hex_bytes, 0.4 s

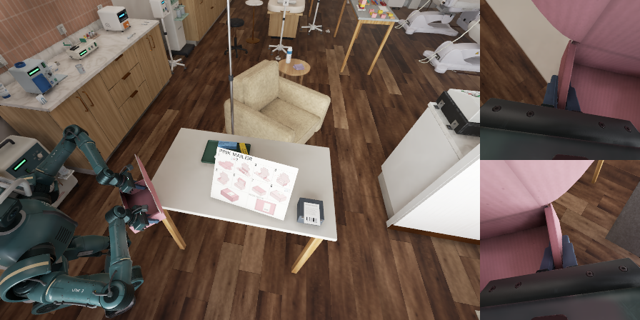R -421 1009 467, 47 84 28, 52 0 -86, 9. L -543 1009 662, 47 83 29, 51 1 -86, 9. Base. Camera 1929, 0 76 64, 100 0 0

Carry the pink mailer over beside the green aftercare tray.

800800800800800800EE8800800800800800800EE976C9707E8
